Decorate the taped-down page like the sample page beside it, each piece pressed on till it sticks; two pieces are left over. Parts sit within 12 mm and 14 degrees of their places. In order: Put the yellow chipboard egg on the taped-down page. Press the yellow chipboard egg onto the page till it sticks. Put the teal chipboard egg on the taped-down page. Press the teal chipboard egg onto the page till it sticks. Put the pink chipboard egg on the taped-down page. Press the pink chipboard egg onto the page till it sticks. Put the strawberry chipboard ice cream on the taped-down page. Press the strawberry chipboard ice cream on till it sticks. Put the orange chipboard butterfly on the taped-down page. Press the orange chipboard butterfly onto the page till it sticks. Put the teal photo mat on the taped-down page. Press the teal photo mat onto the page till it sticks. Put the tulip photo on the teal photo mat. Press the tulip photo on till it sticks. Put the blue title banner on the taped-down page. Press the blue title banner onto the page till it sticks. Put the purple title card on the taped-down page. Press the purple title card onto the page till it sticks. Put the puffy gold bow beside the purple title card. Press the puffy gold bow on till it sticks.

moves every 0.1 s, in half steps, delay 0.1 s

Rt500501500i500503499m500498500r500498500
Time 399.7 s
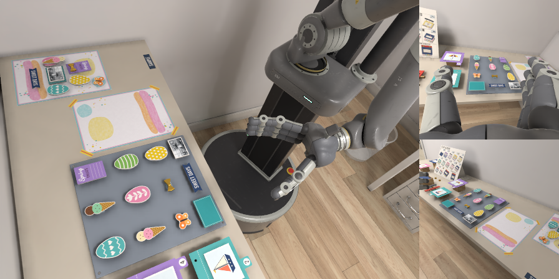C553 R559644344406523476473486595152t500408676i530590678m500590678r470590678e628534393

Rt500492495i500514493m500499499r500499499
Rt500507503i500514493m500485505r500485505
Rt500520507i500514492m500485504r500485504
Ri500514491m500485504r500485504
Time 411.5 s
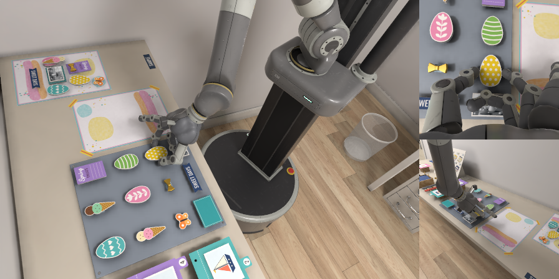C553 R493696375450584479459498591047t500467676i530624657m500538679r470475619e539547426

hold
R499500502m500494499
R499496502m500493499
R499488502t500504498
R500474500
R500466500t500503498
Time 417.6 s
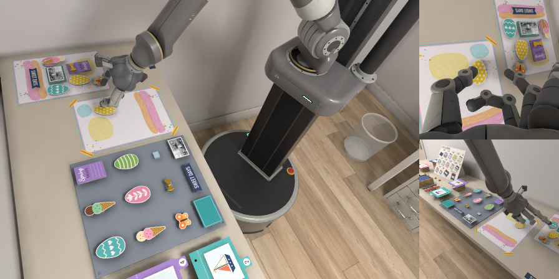C553 R444684418443582504480481596057t500464677i530627655m500544678r470475619e541547419

R523490404496496500500
R523500402496496499500t500502499
R524502400496494499500
R522500399496494500500
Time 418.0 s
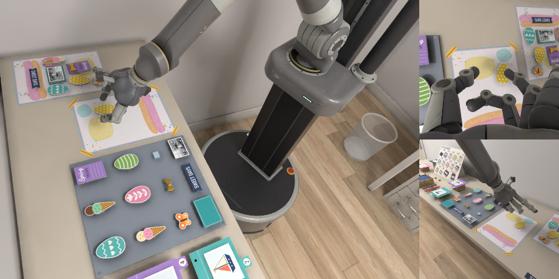C553 R449682396443582499477484596054t500467676i530627655m500544678r470475619e548547405

R523500404496494500500
R523500404496494500500
R524500400496494500500
R523500402496494500500
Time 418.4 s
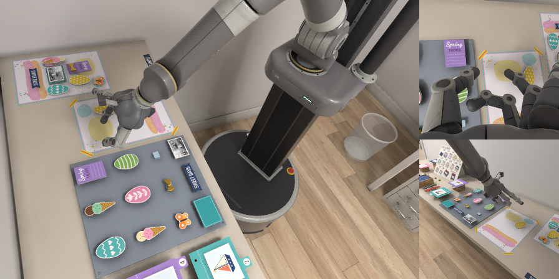C553 R454682375443582494472488595054t500467676i530627655m500544678r470475619e557550390

R523500402496494499500
R523500402496494499500
R525500398496494500500
R523500402496494500500
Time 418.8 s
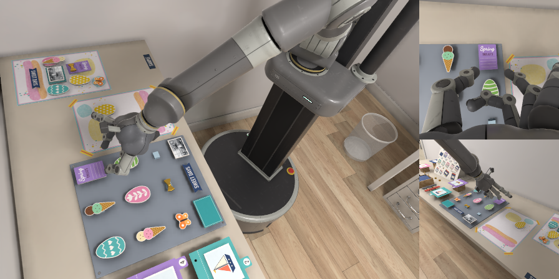C553 R460682352444582489468491594054t500467676i530627655m500544678r470475619e569558373

R521500403496494500500
R523500402496494500500e551544447
R523500402496494500500e549546451
R523500402496494500500e541544460
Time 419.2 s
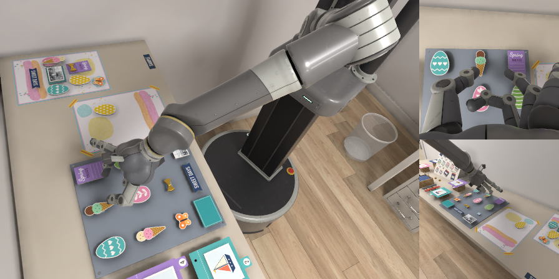C553 R465682330445582484464494593054t500467676i530627655m500544678r470475619e580568362

R521502403495494502500e536542469
R523504404495494502500e531544471
R523510408496494500500e523544475
R517520423e512544479
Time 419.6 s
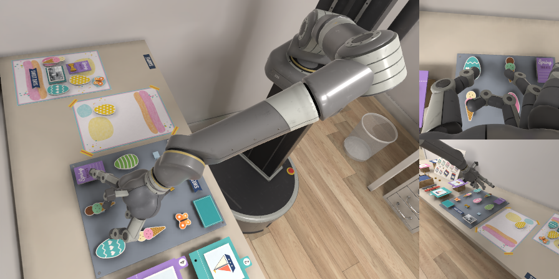C553 R470683309446581479460497592054t500467676i530627655m500544678r470475619e588578355

R511528444497496501500e504538484
R505518470
R504504491
R502500501498500499500
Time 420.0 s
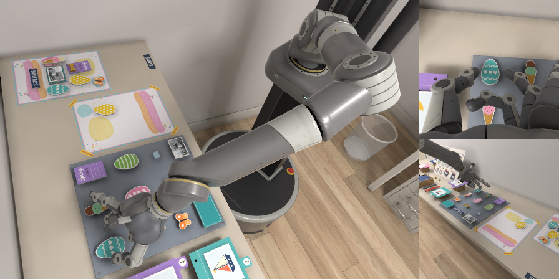C553 R472687301446581477458497591054t500467676i530627655m500544678r470475619e589584352

hold
R497500501
hold
R500508500
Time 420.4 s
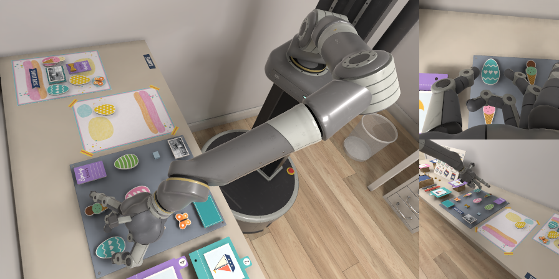C553 R472687301446581477458498591054t500467676i530627655m500544678r470475619e588583352

R498524499
R496532499
R498530499
R500522500
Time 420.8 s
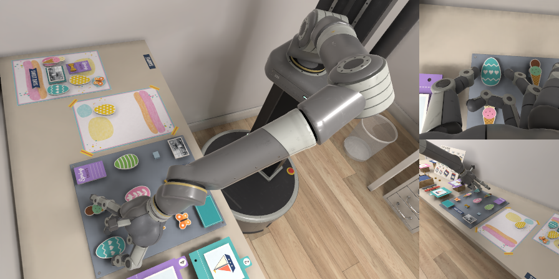C553 R472693301446581477459498591054t500467676i530627655m500544678r470475619e586587352

R500518500
R499514502
R498506506
R498500506
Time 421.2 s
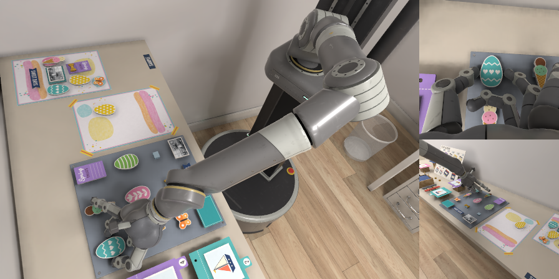C553 R471696301446581477458498591054t500467676i530627655m500544678r470475619e585588352

Rt500501500
hold
hold
hold
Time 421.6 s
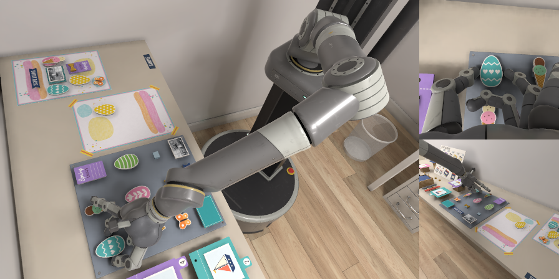C553 R471696302446581477458498591053t500467676i530627655m500544678r470475619e585588352

R500502500
hold
Rt500499500
hold
hold
Rm500494500
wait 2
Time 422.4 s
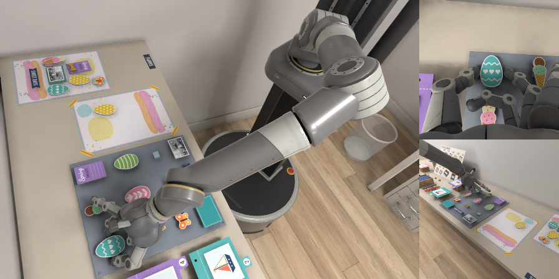C553 R471696302446581477459498591051t500468676i530627655m500542678r470475619e585588352

Rt500499501m500495500
Rm500494499
Rm500494499
hold
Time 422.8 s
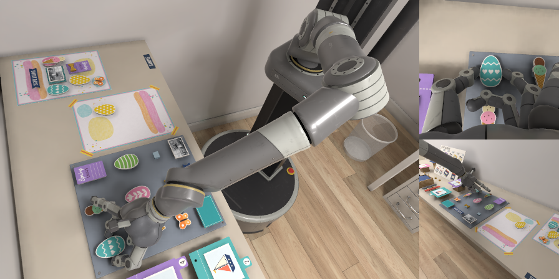C553 R471696302446581477459498591048t500467676i530627655m500538678r470475619e585587352

hold
Rt500501499
Rt500502499
Rt500503498
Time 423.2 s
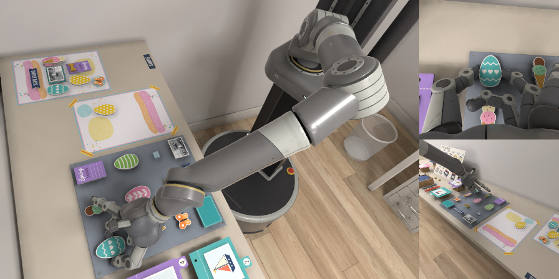C553 R471696302446581477459499591047t500466676i530627655m500537678r470475619e585588352

Rt500504498
R499500502
R499494502t500505499
R498484499t500505500
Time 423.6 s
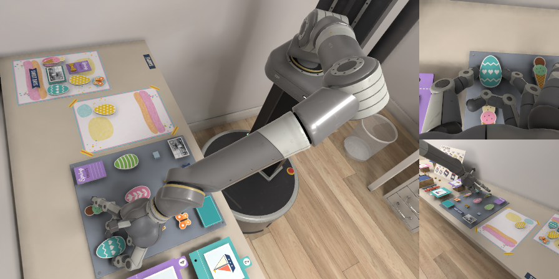C553 R471696302446581477459498591047t500467675i530627655m500537678r470475619e585587352

R498472499t500505501
R500468500t500503501
R502478501t500502501
hold
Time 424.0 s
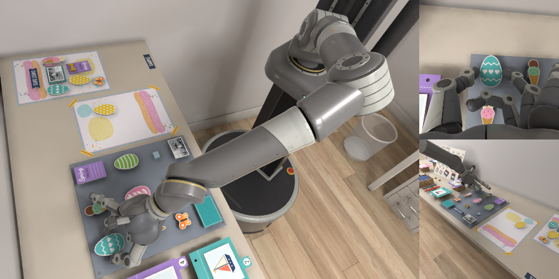C553 R471690302446581477458498591047t500468677i530627655m500538678r470475619e586584352

hold
hold
R497480518
R497464542
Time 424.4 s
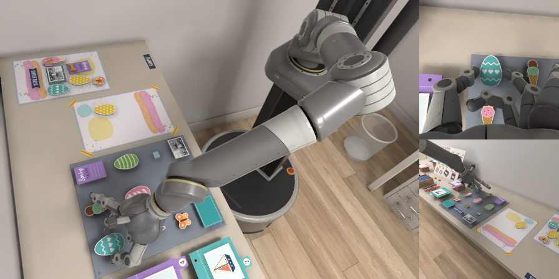C553 R471689303446581477458498591047t500467677i530627655m500538678r470475619e586583353

R493468572500502500500
R491484593500504500500
R490496603
R490500601501504498500
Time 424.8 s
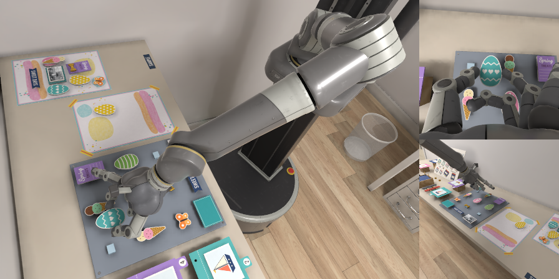C553 R469685322445580478460498592047t500467677i530627655m500538678r470475619e579566364

R491500583e443444564
R495502558e446456561
R496502548500502500500
R496502548
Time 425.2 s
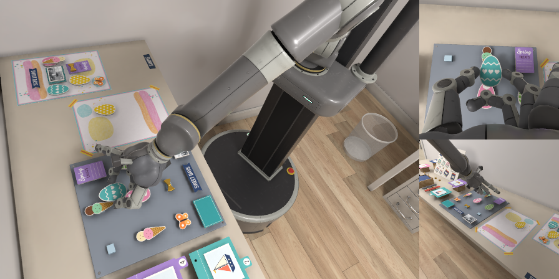C553 R468685336445581479462498592047t500467677i530627655m500538678r470475619e564554379

R495500556501502498500
R495498569499502497500e456474569
R494498577498502499500e459476572
R490500591500504500500e461478577
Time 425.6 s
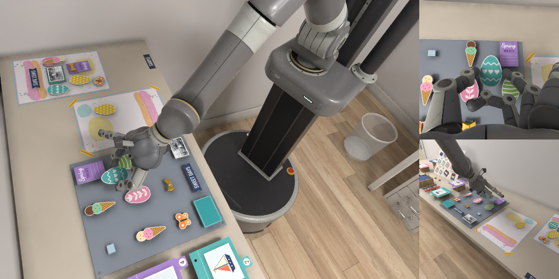C553 R466684351444581480463498593047t500467677i530627655m500538678r470475619e554548395

R491500600e462480586
R492500604499502497500
R492500604498504499500
R489500605500504500500
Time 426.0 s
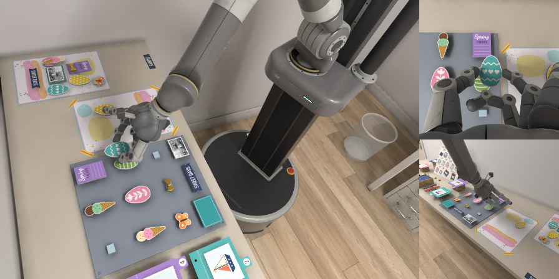C553 R464684374444581481466498594047t500467677i530627655m500538678r470475619e546544415

R490500603500504500500
R492502604
R491500606500502500500
R491500606501504498500
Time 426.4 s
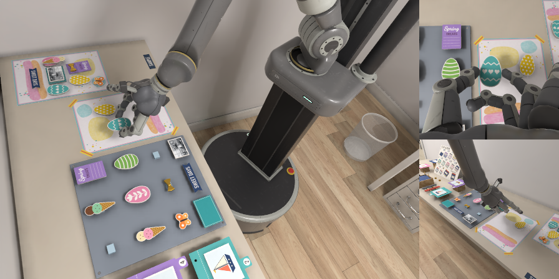C553 R462684397443581483468498595047t500467677i530627655m500538678r470475619e542542434

R492500604
R490500601500504500500
R490502603
R492516591498504499500
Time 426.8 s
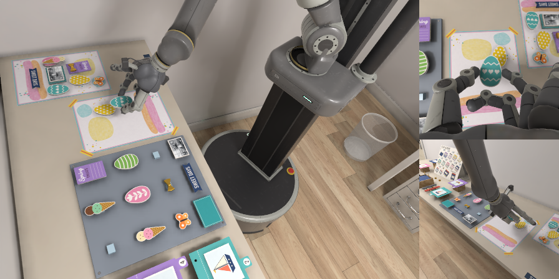C553 R460684420443581484471498596047t500467677i530627655m500538678r470475619e542542452

R494530577
R494544547500502500500
R497548518
R501542503
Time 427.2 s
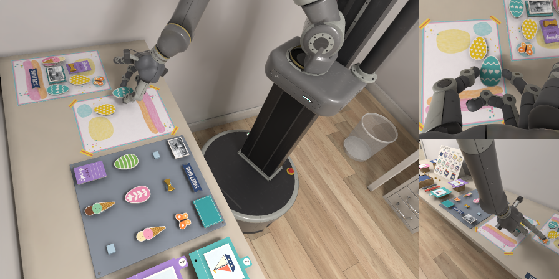C553 R459693431443581485472499596047t500467677i530627655m500538678r470475619e538549463

R500530500
R502516501
hold
hold
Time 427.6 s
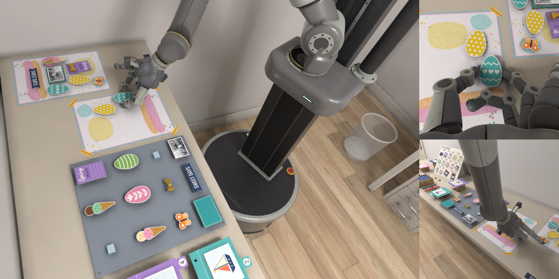C553 R459697431443581485472498596047t500467677i530627655m500538678r470475619e535552464

hold
Rt500500498m500505500
Rt500498498m500506500
Rt500497498m500506500
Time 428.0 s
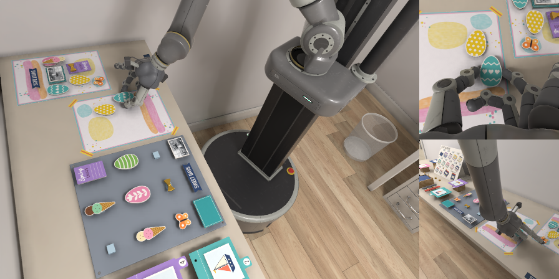C553 R459697431443581485472498596050t500467676i530627655m500541678r470475619e535552464

Rt500499499m500506500
Rt500501500m500502500
hold
Rt500501501
hold
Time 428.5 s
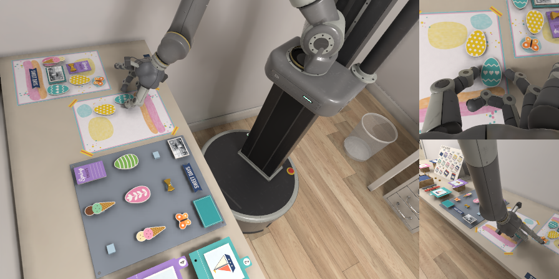C553 R459697431443581485472498596055t500467676i530627655m500545678r470475619e535552464

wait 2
R498482506507500503500
R495466513514500503500
R491472524517500505500
R486488535519500505500
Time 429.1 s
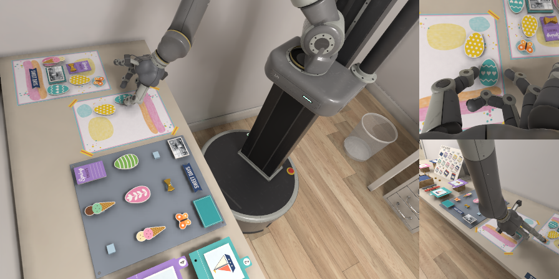C553 R458693433442581490472491596055t500467676i530627655m500545678r470475619e538548457

R487504534517500505500
R491512522514502503500
R496518511507502503500
R499518504
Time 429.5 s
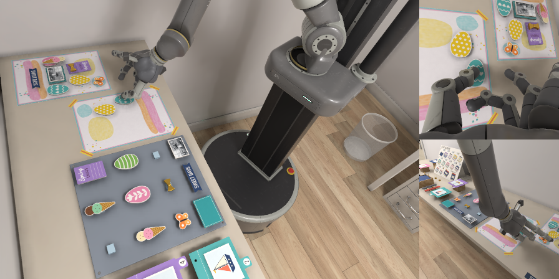C553 R456694440439579499473480594055t500467676i530627655m500545678r470475619e535549451

R501512503
hold
R501510503503500499500
Rt500499501
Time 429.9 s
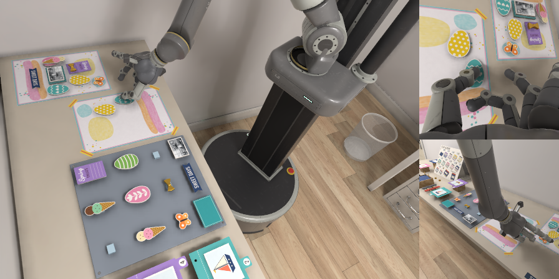C553 R455695440438579499473480594054t500468675i530627655m500545678r470475619e535549452

R501506503
R502482501t500498502
R504456495501500498500
R509440465499498497500t500499500
R518444436497496497500t500501499
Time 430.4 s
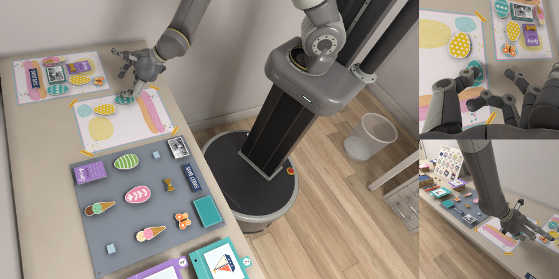C553 R456688439439579499473480594056t500466677i530627655m500545678r470475619e541543449

R523466414496494499500
R524490406496496499500
R525500402496496499500
R527500399495496496500
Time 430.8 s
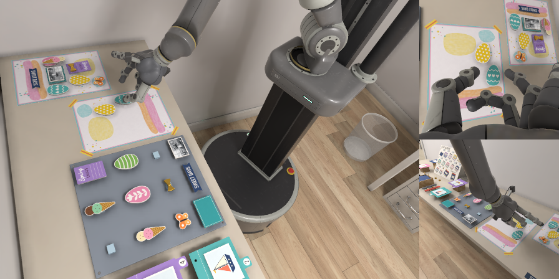C553 R461682420440580494469484594054t500467676i530627655m500545678r470475619e546539437

R528500401495496496500
R527500403496496499500
R526500401496496499500
R526500401494496498500
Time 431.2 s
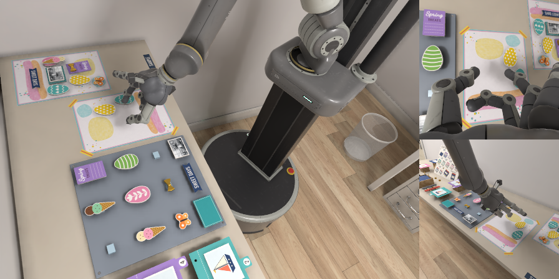C553 R467683398442581490466487593054t500467676i530627655m500545678r470475619e549539424

R528500401494496498500
R525500402494496498500
R525500402497494497500
R528500401497494497500
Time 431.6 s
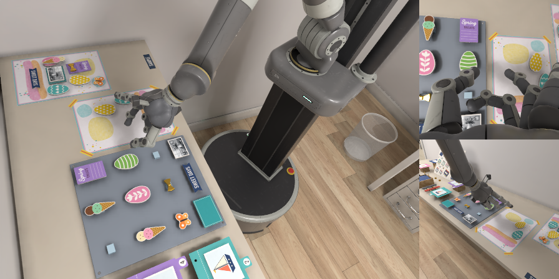C553 R473683376444582485463491593054t500467676i530627655m500545678r470475619e553540411

R528500401494496498500
R525500402494496498500
R524504406496496499500
R525510409496496499500
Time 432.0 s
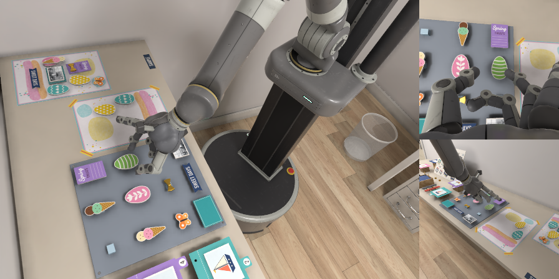C553 R479683354446582481460495591054t500467676i530627655m500545678r470475619e559543398

R522520423496496499500
R516526444496498499500
R508518469
hold
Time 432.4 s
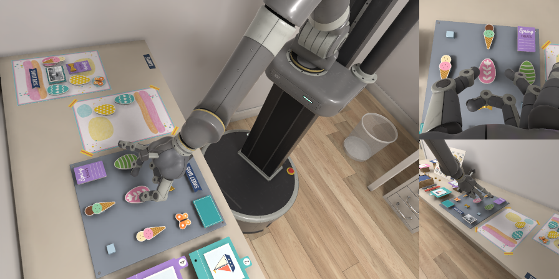C553 R484687339448582478458498591054t500467676i530627655m500545678r470475619e560548389

hold
hold
R498516499
R498532499
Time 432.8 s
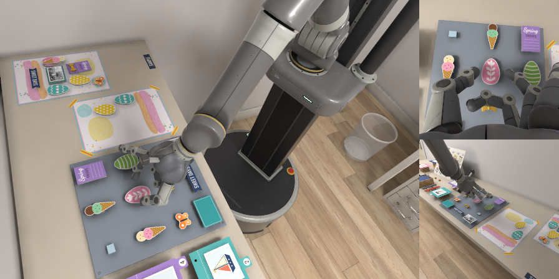C553 R484688338447582477458498591054t500467676i530627655m500545678r470475619e559549390

R497534501
R499526502
R502520501
R499516502
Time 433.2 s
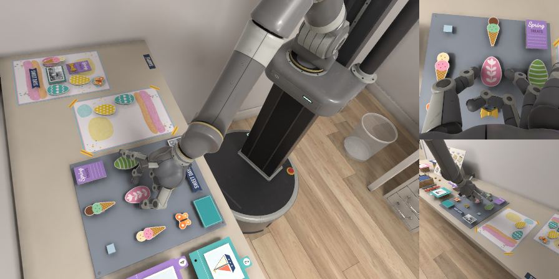C553 R484695338448582478458498591054t500467676i530627655m500545678r470475619e554553390

R499510504
R498502506
hold
hold
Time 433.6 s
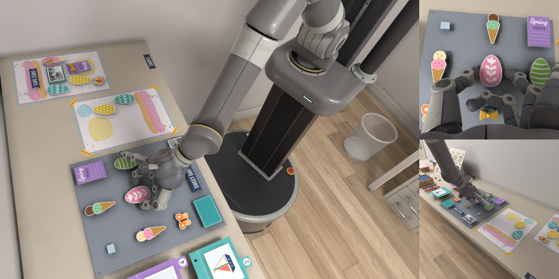C553 R483696339448582477458498591055t500466676i530627655m500545678r470475619e552553390

R499502502
hold
Rm500494500
Rt500502500m500495500
Rm500495500
Rt500503499m500495500
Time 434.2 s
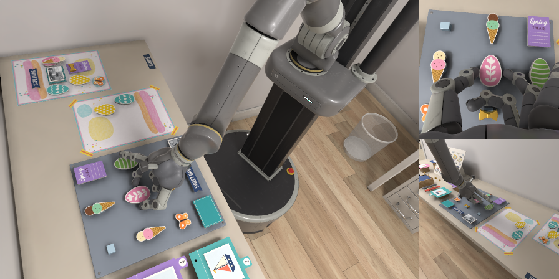C553 R483696339448582477458498591051t500466676i530627655m500541678r470475619e552553391

Rt500504499m500495500
Rt500505499m500495500
Rt500505499m500495500
Rm500494499
Rm500493499
Rt500506499
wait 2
R499494502
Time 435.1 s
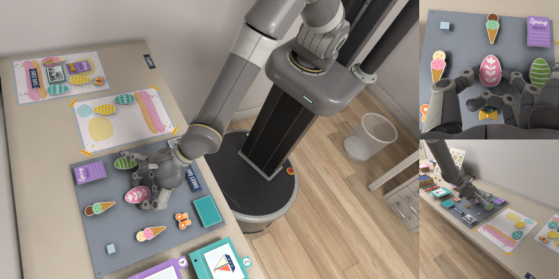C553 R483696339448582477458498591046t500467676i530627655m500537679r470475619e552553391

R499486502
R500474500
R501468498
R501478498
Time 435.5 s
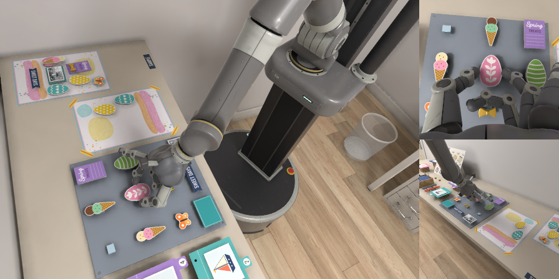C553 R483691339448582477458498591046t500468676i530627655m500537679r470475619e556550391

R500492500
hold
hold
R496482520
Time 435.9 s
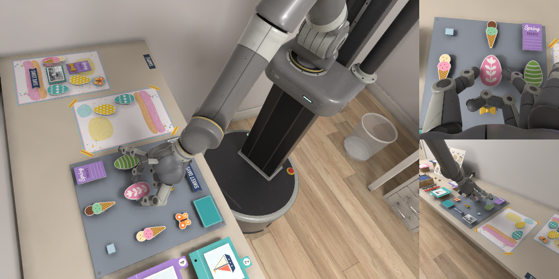C553 R483690339448582477458498591046t500468676i530627655m500537679r470475619e557549390

R494466543500498500500
R491468567500496500500
R489484584500496500500
R486494591500496500500
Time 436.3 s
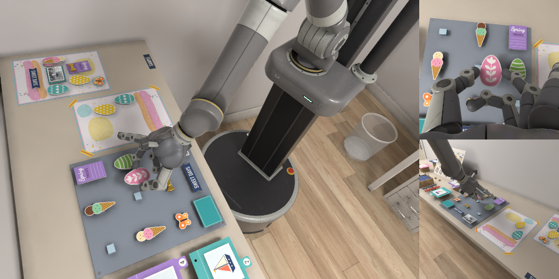C553 R481685352448582477456498590046t500468676i530626655m500537679r470475619e554543403

R484498595500496500500
R484500595500494500500
R486502596
R486500597499496497500
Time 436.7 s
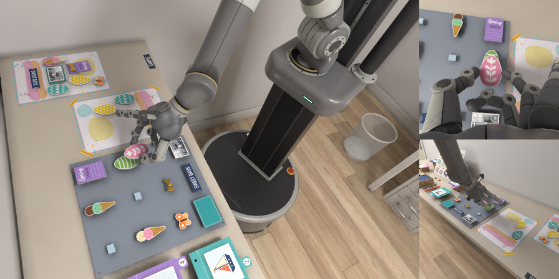C553 R478684374448582475453497588046t500468676i530626655m500537679r470475619e547540423

R485498599498494499500
R486508596
R487526583500496500500
R490540558
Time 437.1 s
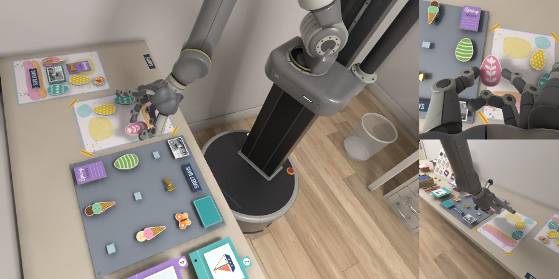C553 R475687394449582473450498587046t500468676i530626655m500537679r470475619e542542443

R495548528
R499546508
R500536500500500500500
R502522501
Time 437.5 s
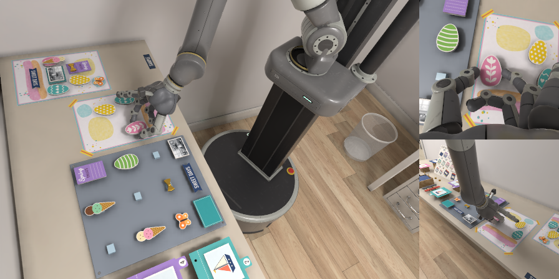C553 R474696397450582472449498586046t500468676i530626655m500537679r470475619e535549447

hold
R500502500
hold
hold
Rt500499500m500505500
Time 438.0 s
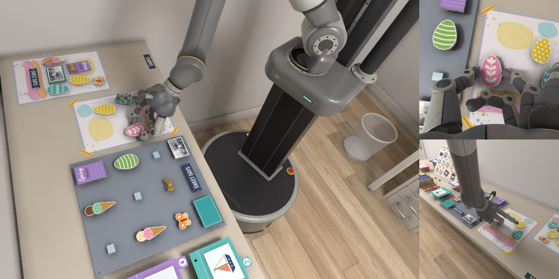C553 R474697398450582472449498586046t500468676i530626655m500537679r470475619e534550447

Rt500498500m500506500
Rm500506501
Rm500506500
Rt500501500m500503500
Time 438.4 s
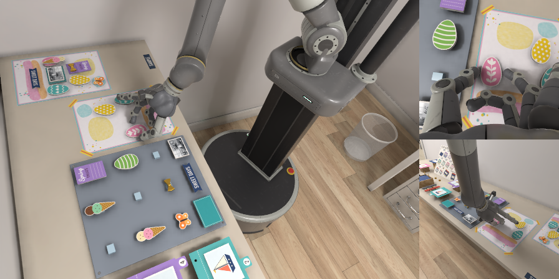C553 R474697398450582473449498586054t500466676i530626655m500544679r470475619e534550447

Rt500501500m500501499
Rm500499499
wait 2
R498480506506500502500
R493464512512500507500
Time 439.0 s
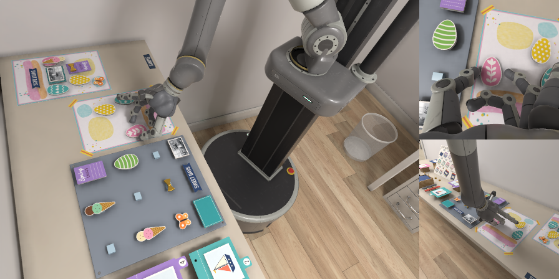C553 R474696398449582474449496586054t500467676i530626655m500544678r470475619e535548446

R486470520516500508500
R478488528518500509500
R476504527516500508500
R484514519512500507500
